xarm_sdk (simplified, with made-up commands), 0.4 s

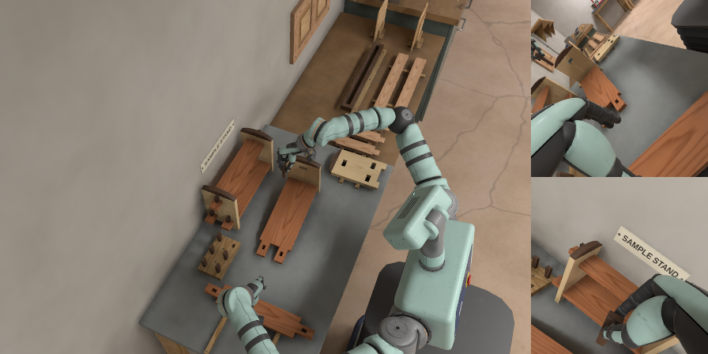R 612 -175 1081, 1 25 -97, 100 2 1, 0, tips 12 31 105, 13 49 106, 5 37 55. L 525 237 956, 0 0 -100, 0 100 0, 81, tips 13 10 103, 18 -85 105, 3 -90 105. Base. Camera 217 750 2363, 27 -54 -80, -91 -42 -3
right.set_servo_cartesian([611.6, -174.8, 1080.9, 179.2, -14.5, 91.6])
right.set_gripper_position(0)
right.move_thumb(12.2, 30.9, 105.2)
right.move_index(13.2, 48.8, 105.6)
right.move_middle(5.5, 36.7, 55.1)
left.set_servo_cartesian([525.5, 237.4, 955.6, -179.8, 0.2, -179.8])
left.set_gripper_position(850)
left.move_thumb(12.6, 10.3, 103.3)
left.move_index(17.7, -85.4, 105.4)
left.move_middle(3.5, -89.7, 105.4)
base.move(0.0, 0.0, 0.0)

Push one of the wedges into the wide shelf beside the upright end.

right.set_servo_cartesian([592.5, -268.0, 1101.6, 178.5, -14.1, 91.9])
right.set_gripper_position(5)
right.move_thumb(13.8, 39.9, 102.4)
right.move_index(14.2, 39.8, 102.7)
right.move_middle(5.5, 37.7, 54.2)
left.set_servo_cartesian([525.6, 237.3, 955.6, -179.8, 0.2, -179.8])
left.move_thumb(12.7, 9.9, 103.5)
left.move_index(17.6, -88.7, 103.9)
left.move_middle(3.5, -89.3, 105.2)
base.move(0.0, 0.2, 0.0)
